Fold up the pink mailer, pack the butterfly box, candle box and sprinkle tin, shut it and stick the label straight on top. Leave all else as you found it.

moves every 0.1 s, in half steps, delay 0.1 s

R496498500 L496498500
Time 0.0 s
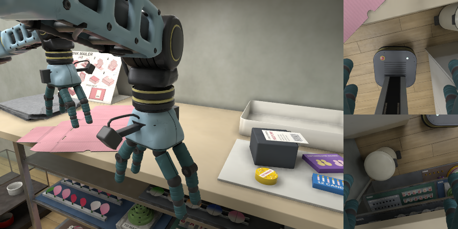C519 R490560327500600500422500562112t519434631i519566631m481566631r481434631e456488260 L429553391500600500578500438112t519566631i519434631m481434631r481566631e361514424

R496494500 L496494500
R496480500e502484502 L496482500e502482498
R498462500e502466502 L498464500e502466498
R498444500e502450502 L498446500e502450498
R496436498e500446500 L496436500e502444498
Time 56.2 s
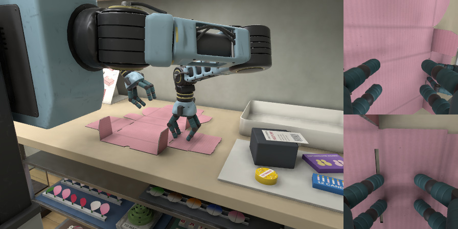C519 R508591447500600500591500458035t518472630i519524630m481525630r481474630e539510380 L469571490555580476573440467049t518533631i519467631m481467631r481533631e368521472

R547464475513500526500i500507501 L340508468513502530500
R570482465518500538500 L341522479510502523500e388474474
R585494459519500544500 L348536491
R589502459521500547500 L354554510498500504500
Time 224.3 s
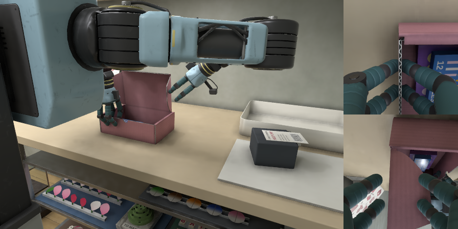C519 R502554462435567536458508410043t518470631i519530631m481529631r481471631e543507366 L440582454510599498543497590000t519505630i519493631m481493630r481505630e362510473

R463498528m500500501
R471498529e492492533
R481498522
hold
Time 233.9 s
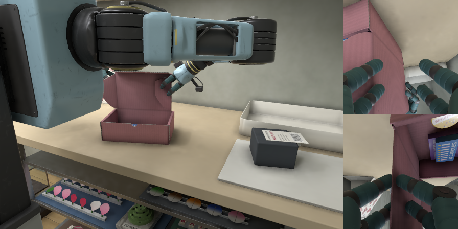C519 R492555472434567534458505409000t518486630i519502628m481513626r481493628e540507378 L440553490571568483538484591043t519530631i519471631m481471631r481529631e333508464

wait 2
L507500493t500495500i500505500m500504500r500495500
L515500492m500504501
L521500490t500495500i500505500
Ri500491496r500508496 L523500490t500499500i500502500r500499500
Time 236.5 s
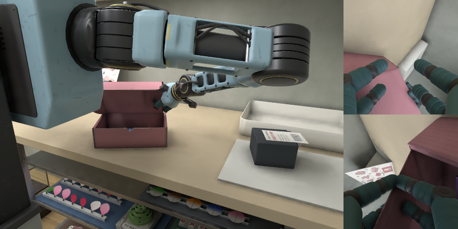C519 R485562459451544576469572438000t519491629i519500627m481510626r481488629e544512353 L439564475588542523524420556031t519523631i519477631m481472632r481523631e319518450

Ri500491496m500499500
L498500500
Ri500490495 L500500502
R500504498502500498500
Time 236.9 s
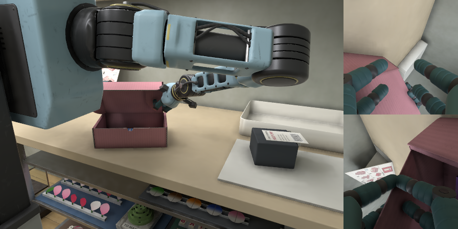C519 R486562459451544576469573438000t519491628i519500627m481510626r481488629e544512353 L439564475588542523524420556031t519523631i519477631m481476631r481523631e319518450

hold
hold
hold
hold
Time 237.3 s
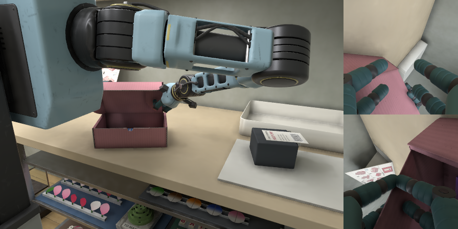C519 R486562459452544576469573439000t519491628i519500627m481510626r481488629e544512353 L439564476588542523524420556031t519524631i519477631m481476631r481523631e319518450

Rm500499500r500513495 L497498506t500506500i500494500m500494500r500506500
Rt500500499i500498498m500503501r500507497 L493496513
Rt500491501i500513502m500510503r500496500 L485492527
R502504498t500485503i500523504m500514505r500488502 L480488538498500502500
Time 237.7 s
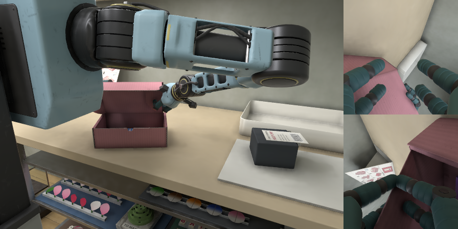C519 R486563459452544576469573439000t519490628i519500627m481511627r481488629e544512353 L438564477588542523524420556040t519528631i519472631m481472631r481528631e319517450

R506502499t500486503i500523504m500514504r500487502 L475484542494500503500e494466503
R510498499i500516502m500511503r500489502 L473484543487500507500
R522494502m500508502r500492501 L470482539479500510500
R534492504m500505501 L468480537470502513500e498466504
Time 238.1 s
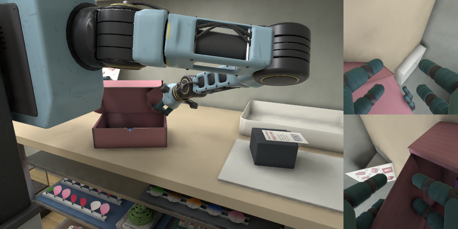C519 R487563459452544576470573439031t519476631i519523631m481526631r481474631e544511353 L434562484587545521525423559043t519529631i519471631m481470631r481529631e318512450

R546492505 L466478533462504516500
R554490504 L469476529460506516500
R564488499m500498500r500502500 L469476529458506518500
R575484494m500496499r500504500 L469476529458504518500
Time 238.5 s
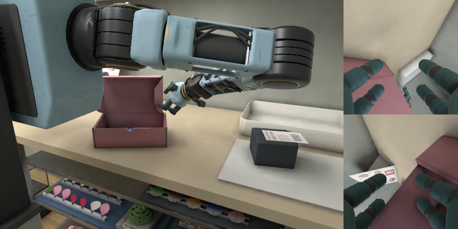C519 R493562460452544576470573439034t519475631i519525631m481529632r481471632e544513350 L429559490583555511532437571043t519529631i519471631m481470631r481529631e318507450

R576484484496498496500 L468478531460504518500
R570484471489498491500 L469478529462502516500
R548486449476494483500 L473482525468502515500
R526486428463492474500 L480486518477502510500
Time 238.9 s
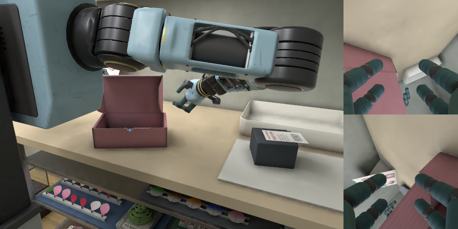C519 R507559457452548574473572436034t519475631i519525631m481526631r481474632e543513344 L423555495576564493539462584043t519529631i519471631m481470631r481529631e320506453

R510490413453492467500 L487492509485502506500
R502492404448492462500
R501494401446492462500
R499494401446490462500
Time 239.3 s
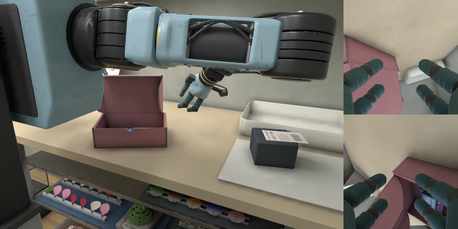C519 R509558442460573556488556418034t519475631i519525631m481526631r481474632e542508337 L421554497574566487542471586043t519529631i519471631m481470631r481529631e322505455

R499494415451492467500
R499494434463494474500
R500496460476496483500
L500498498
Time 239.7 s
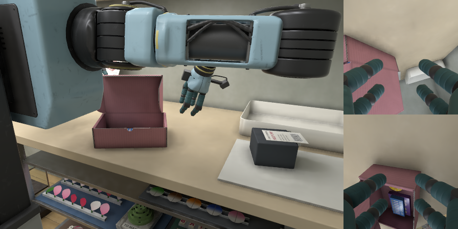C519 R510558428473590534500535406034t519475631i519525631m481526631r481475632e542506335 L421554497574566487542471586043t519529631i519471631m481470631r481529631e322505455

R499500492
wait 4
R498500498 L498500498
hold
hold
R498500498 L498500498
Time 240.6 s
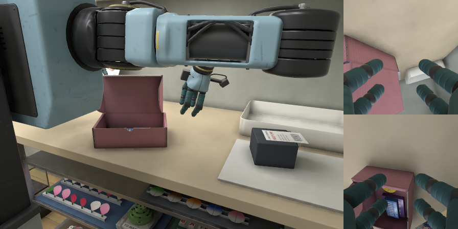C519 R510558427475592530501531405034t519475631i519525631m481526631r481475632e542506336 L421554497574566487542471586043t519529631i519471631m481470631r481529631e322505455

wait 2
R482502498498498498500t500502500i500498500m500498500r500502500
R462504500496498496500t500504499i500495499m500495499r500506498
R427506502493498493500t500501500i500499500m500499500r500502499
R399508503489498493500i500499500m500499500r500501500e516502578
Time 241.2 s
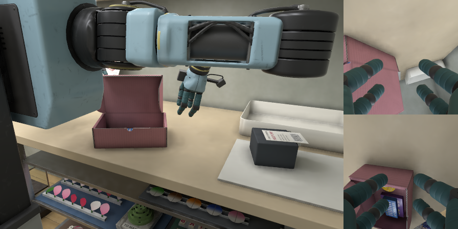C519 R506558427476593529503530405029t519477631i519523631m481523631r481477631e542506337 L421554497574566487542471586043t519529631i519471631m481470631r481529631e322505455

R381512503487498493500t500499500e513500604
R379518503487498491500
R395534503491498493500
R419550503
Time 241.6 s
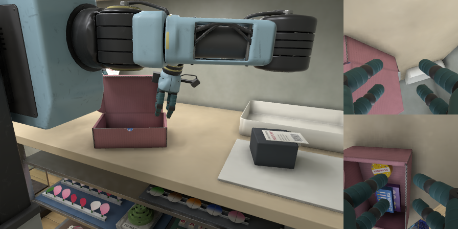C519 R487561428481596521505522403030t519477631i519523631m481523631r481477631e544506353 L421554497574566487542471586043t519529631i519471631m481470631r481529631e322505455

R445564502498500500500
R466568500
R484556498
R494540497
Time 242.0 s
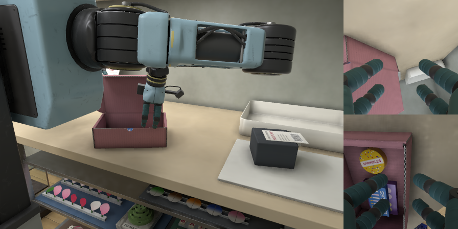C519 R478572428482596519505521402030t519477631i519523631m481523631r481477631e543510365 L421554497574566487542471586043t519529631i519471631m481470631r481529631e322505455

R500520498
hold
R500502498
hold
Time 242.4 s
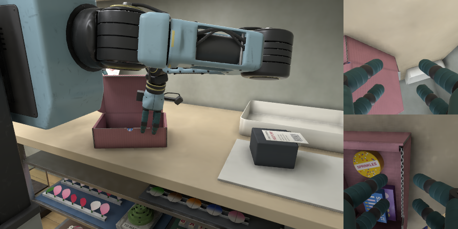C519 R478576428482596520505521402030t519477631i519523631m481523631r481477631e543512366 L421554497574566487542471586043t519529631i519471631m481470631r481529631e322505455

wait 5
R500512498t500504500i500495500m500495500r500506500
R500524498
R500532498t500504500r500506500
R500530498t500504500i500495500m500495500r500506500
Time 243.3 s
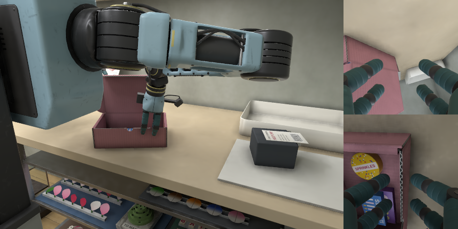C519 R478578428482596520505521402023t519480631i519519631m481519631r481482631e543513366 L421554497574566487542471586043t519529631i519471631m481470631r481529631e322505455

R500522498t500504500i500496500m500496500r500506500
R500514498t500504500i500495500m500495500r500506500
Rt500504500i500495500m500495500r500506500
Rt500504500i500496500m500496500r500506500
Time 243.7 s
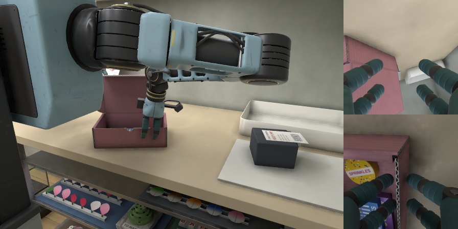C519 R478582428482596520505521402014t519485631i519514631m481515631r481488631e543515366 L421554497574566487542471586043t519529631i519471631m481470631r481529631e322505455

Rt500504500i500495500m500495500r500506500
Rt500504500i500495500m500495500r500505499
Rt500504500i500501500r500504500
R500500498t500504500i500501499r500501499
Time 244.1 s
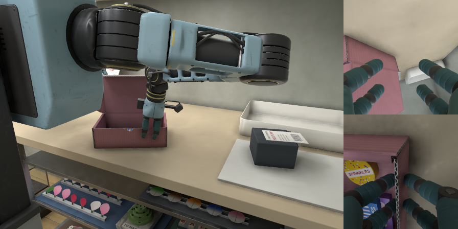C519 R478582428482596520505521402005t519489631i519511631m481510631r481493632e543515366 L421554497574566487542471586043t519529631i519471631m481470631r481529631e322505455

Rt500504501i500501500m500501500
Rt500504500r500501499
Rt500502498i500495498m500494497r500507497
Rt500510493i500480490m500479489r500521489
R498500498500502500500t500519488i500468480m500467479r500533478
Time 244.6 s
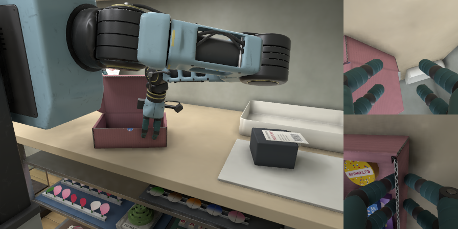C519 R478582429482596520505521402002t519494631i519512631m481510631r481492631e543515366 L421554497574566487542471586043t519529631i519471631m481470631r481529631e322505455

R496498502500506500500t500522485i500465475m500464473r500537471
R493498505500512500500t500521486i500467476m500465474
R489498511500518500500i500468477
R486498517500524500500
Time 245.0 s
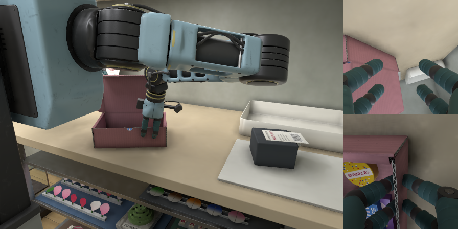C519 R477582429482596520503520402000t519495629i519508629m481507630r481495631e542515367 L421554497574566487542471586043t519529631i519471631m481470631r481529631e322505455

R484498520502528498500
R483498522502530498500
R481500522502530498500e488506539
R481500524500530500500e487502541
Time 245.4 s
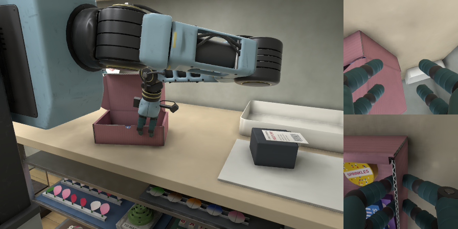C519 R475582432486596522488521403000t519495629i519508629m481507630r481495631e541517372 L421554497574566487542471586043t519529631i519471631m481470631r481529631e322505455

R481498524500530500500
R481498526500532500500
R481498526502530498500
R481498524502528498500
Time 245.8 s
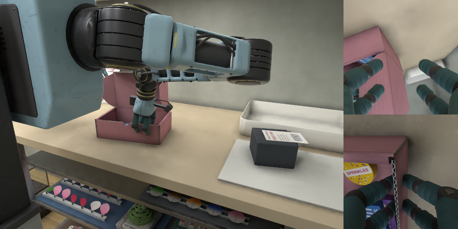C519 R472582437489597524472520406000t519495629i519508629m481507630r481495631e539518379 L421554497574566487542471586043t519529631i519471631m481470631r481529631e322505455

R486498519502522500500
R491498511500514500500
hold
Rt500521487r500537470
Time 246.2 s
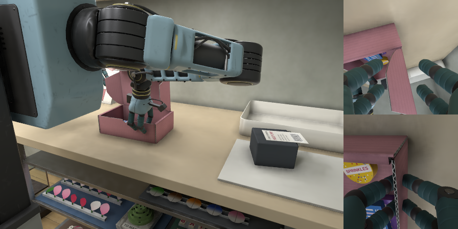C519 R469582441493596526459520411000t519495629i519508629m481507630r481495631e536519384 L421554497574566487542471586043t519529631i519471631m481470631r481529631e322505455

hold
hold
L512496523477498506500
L525494545458496512500
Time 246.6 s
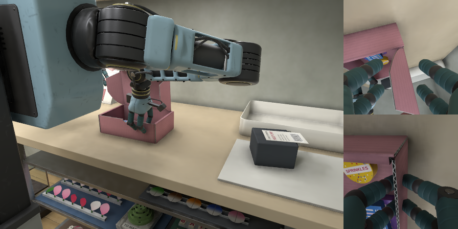C519 R469582441493596525458520411000t519495629i519508629m481507630r481495631e536519384 L421554497574566487542471586043t519529631i519471631m481470631r481529631e322505455

L542494537458496512500e578492561
L549496511e556494536
L540496480e525492513
L526498463
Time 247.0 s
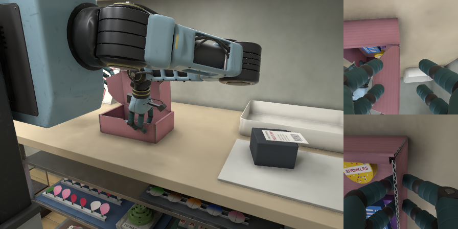C519 R469582441493597525458520411000t519495629i519508629m481507630r481495631e536519384 L427554502570566474541492591043t519529631i519471631m481470631r481529631e333505463

Rt500520488i500468478 L519498456
L521500458
L526500463
L530500465
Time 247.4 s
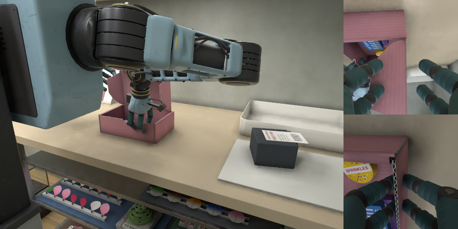C519 R469582441493596525458520411000t519495629i519508630m481507630r481495631e536519384 L431554496570566475541492591043t519529631i519471631m481470631r481529631e333504463

L534500469
L535500474
L534498482
Rr500538468 L534498486
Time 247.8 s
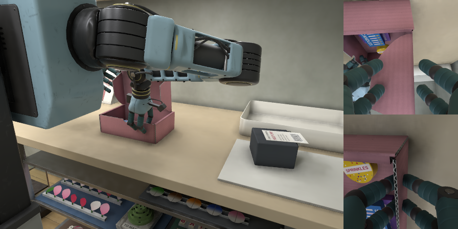C519 R469582441493596525458520411000t519495629i519508630m481507630r481495631e536519384 L436554491570566474541492591043t519529631i519471631m481471631r481529631e334504464

L535498492
L535498496
L525498497
hold
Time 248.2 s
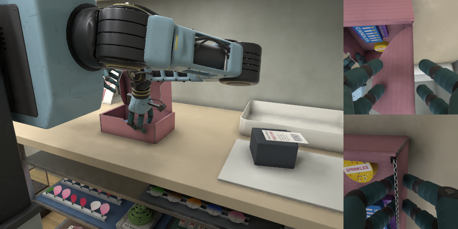C519 R469582441493596525458520412000t519495629i519508630m481507630r481495631e536519384 L442554490570566474541492591043t519529631i519471631m481471631r481529631e338504466

L504498496
hold
Lm500499500
Rt499519489
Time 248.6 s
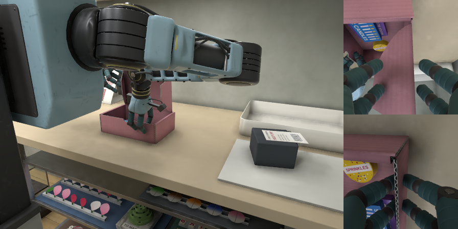C519 R469582441493596525458520412000t519495629i519508630m481507630r481495631e536519384 L443554490570566474541492591043t519529631i519471631m481471631r481529631e339504467

L502498496t500489500i500511500m500511500r500489500
L504498496t500493499i500510498m500510498r500490498
L509498495t500484495i500525492m500525492r500475492
L511498495t500480491i500533483m500535483r500465483
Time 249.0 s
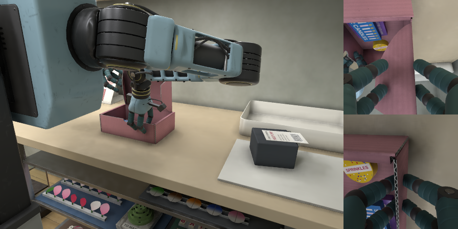C519 R469582441493596525458520412000t518495629i519508630m481507630r481495631e536519384 L443554490570566474541492591027t519522630i519479630m481476631r481524631e339504467

L513498493t500480491i500531483m500535482r500465481
L513498493t500486495i500521489m500528486r500472485
L511500493t500509506i500483509m500489506r500512506
L511500493t500510506i500481509m500487507r500515508
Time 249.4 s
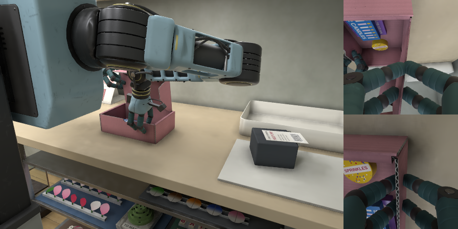C519 R469582441493596525458520412000t518495629i519508630m481507630r481495631e536519384 L445554490570566474541492591000t519509625i519499622m481492626r481507625e340503467

L509500495m500485506r500516507
L507498495m500489504r500512504
Rt500518490i500467477r500539467 Lt500502500i500497501m500493502r500502500
Lr500497498
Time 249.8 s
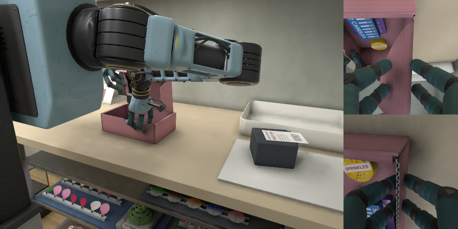C519 R469582441493597525457520412000t518496629i519509630m481507630r481494631e536519384 L447554490570566475541492591021t519519631i519482631m481478633r481522633e341503468

L502500496t499500500m500499500r500495498
L502500496m500502499
Li500501500m500506498
Lt500496499i500507498m500513496r500493498
Lt500494498i500509497m500514495r500491497
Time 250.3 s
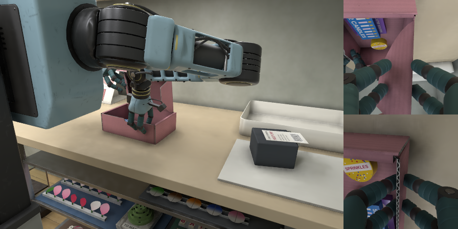C519 R469582441493597525457520412000t519496629i519509630m481507630r481494631e536519384 L447554490570566475541492591022t518520631i519481631m481476633r481520631e341503468

L505498494m500511496
L509498495m500507498
L511498495i500501500
Rt500517490i500466476m500466475r500539466 L511500495m500504499r500497499
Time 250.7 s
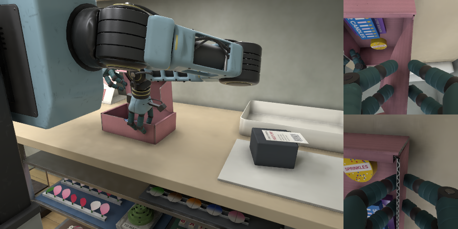C519 R469582441493597525457520412000t519496629i519509630m481507630r481494631e536519384 L447554489570566475541492591011t518516630i519489629m481483630r481515630e342503468

L509500495
hold
hold
hold
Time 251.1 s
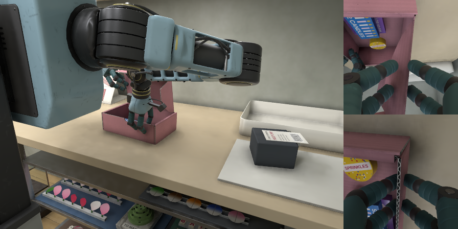C519 R469582441493596525457520412000t519496629i519509630m481506630r481494631e536519384 L449554490570567475541492591011t518516629i519489629m481483630r481513629e343503468

L501500494m500503500r500499500
L499502494t500499500m500501500
L492502495t500501500i500499500m500499500r500501500
L486504496500502498500t500503500i500497500m500497500r500503500
L485502504506510497500t500505500i500494500m500495499r500506500
Rr500540464 L484502514511518495500t500515501i500483502m500486500r500516501
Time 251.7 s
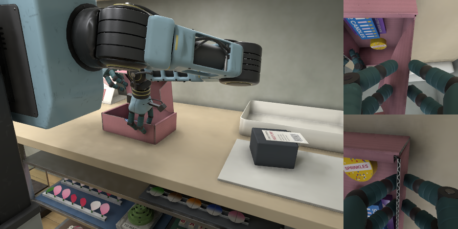C519 R469582441493596525457520412000t519496629i519509630m481506630r481494631e536519384 L448554489570566475541492591012t519517630i519489629m481482631r481514629e342503468

L474502515510516497500t500516501i500484502m500485500r500518501
L462502512t500509501i500487502m500486500r500513501
L450502513i500493501m500490500r500505501
L446500518i500496500m500497500e473498489
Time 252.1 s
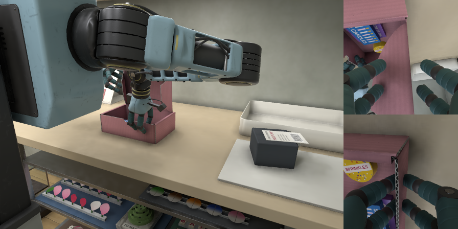C519 R469582441493597525458520412000t519496630i519509630m481507630r481494631e536519384 L445554492570566472548486587041t519531631i519475631m481469631r481529631e341505467

L445498524t500499500m500503500e477498489
L451498527m500505500e483498492
R500500498 L468498519e492500495
hold
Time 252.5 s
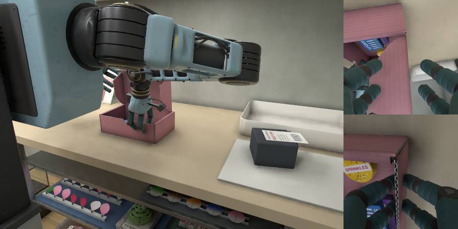C519 R469582441493597525458520411000t519495630i519508630m481507630r481494631e536519385 L435555495570566472548486587046t519531631i519470631m481465631r481532631e336505465

L496498502
hold
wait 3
L502498496
hold
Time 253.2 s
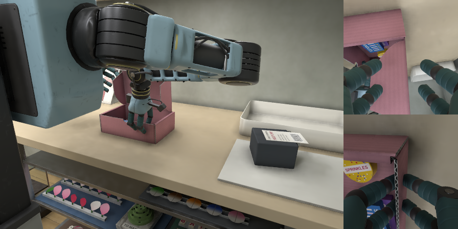C519 R469582441493597525458520411000t519495630i519508630m481507630r481494631e536519385 L432555497569566472548486587046t519531631i519469631m481468631r481531631e335505465

hold
hold
Rt500513493i500474484m500473483r500533475 L497502494500500502500t500506500i500493500m500494500r500506499
Rt500504498i500491496m500490496r500513494 L495504489500500504500t500517500i500483500m500484500r500517499
Rt500499500i500501500m500501500r500499500 L490512481499498508500r500516500
